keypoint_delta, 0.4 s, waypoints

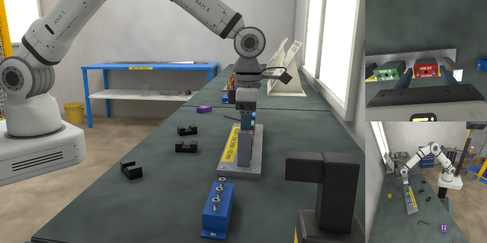R 153 247 756, -1 100 0, -25 0 -97, 71. Base. Camera 323, -1 27 96, 100 2 0

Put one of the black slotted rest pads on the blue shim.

R500488500501500505499500496 B500500500
